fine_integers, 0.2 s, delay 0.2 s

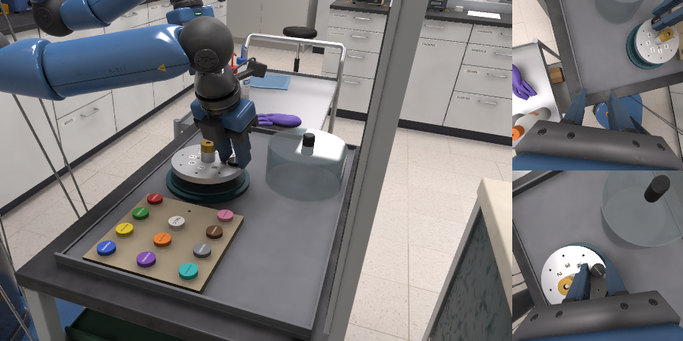R 544 -113 74, 18 33 -93, 88 -48 0, 29. L 449 133 158, 27 -22 -94, -62 -78 0, 40. Base. Camera 591 -760 417, -1 87 -50, 100 5 6
54423,-11288,7410,-25013,-14811,-4807,2902,44878,13345,15802,28163,-9834,5026,3958,0,0,0

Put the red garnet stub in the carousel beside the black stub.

54471,-11288,7843,-25015,-14815,-4818,3861,44895,13344,15792,28162,-9833,5023,3958,-6,-7,-1
